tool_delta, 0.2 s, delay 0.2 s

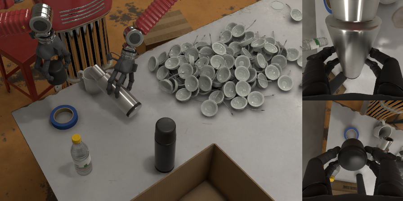R -358 1097 1042, -1 100 0, 61 0 79, 56, tips 19 -36 146, 18 36 146, -18 36 146, -18 -36 146. L -145 1297 1104, -28 82 -50, 41 57 71, 65, tips 19 40 146, 18 -41 146, -18 -41 146, -18 40 146. Camera 1402, -1 78 63, 100 1 0

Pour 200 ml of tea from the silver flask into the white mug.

R501500500500500500485t499534488i502452479m502453480r502547480 L499489484504487510486t500465489i500549482m500550482r500451481
